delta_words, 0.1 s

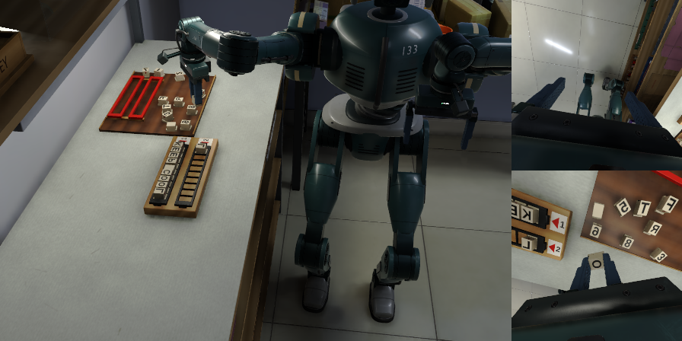R -183 859 1437, -1 100 0, -43 -1 90, 24. L 378 721 1015, 0 100 0, -98 0 19, 110. Base. Camera 1790, -1 62 79, 100 1 0

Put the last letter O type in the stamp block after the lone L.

R right 6 near 67 ccw 21 close 12 L right 0 tipaway 0 B500500500
